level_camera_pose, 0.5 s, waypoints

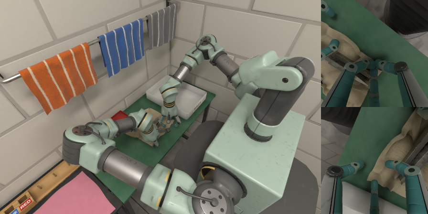R 34 779 626, 4 100 -2, -81 5 58, 55, tips 0 -36 147, 31 18 147, -31 18 146. L -52 780 511, 17 96 20, 46 10 -88, 0, tips 0 9 143, 4 -2 141, -6 -5 143. Base. Camera 1625, -2 72 70, 100 3 0
R509695407504600498419505558055t500500500i500500500m500500500 L487695378517596520546510412000t500500500i500500500m500500500 B500500500

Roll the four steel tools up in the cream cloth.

R509698407504600498419505558056 L487695378517596520546510412029t500476483i474514475m529519472
